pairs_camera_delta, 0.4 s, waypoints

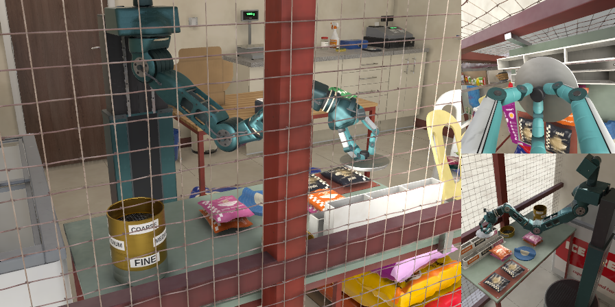R 358 -2 1270, 49 85 19, -85 41 34, 22, tips 0 -19 152, 16 9 152, -17 10 152. Camera 1449, -1 -95 -32

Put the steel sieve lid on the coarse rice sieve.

position x=-110 y=+30 z=-103 rotation rx=+0.5 ry=+8.1 rz=+3.5 grip=-14 thumb thumb_x=+0 thumb_y=+12 thumb_z=-5 index index_x=-14 index_y=-8 index_z=-8 middle middle_x=+15 middle_y=-9 middle_z=-8
